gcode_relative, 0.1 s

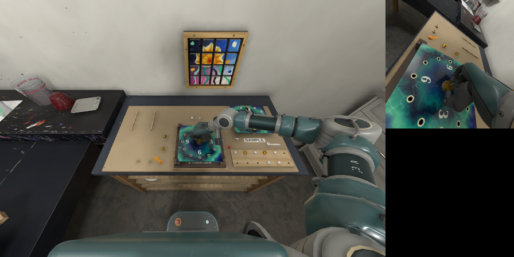R 477 -40 858, 0 0 -100, 24 97 0, 11, tips 17 28 107, 17 64 108, 6 44 63, -10 41 57, -22 41 52. Base. Head 0 54. Camera 127 -3 1453, 59 0 -81, 0 -100 0

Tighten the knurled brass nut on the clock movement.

G91 G1 X0.1 Y0.2 Z-0.9 A0.0 B0.2 C-7.6 S0.0
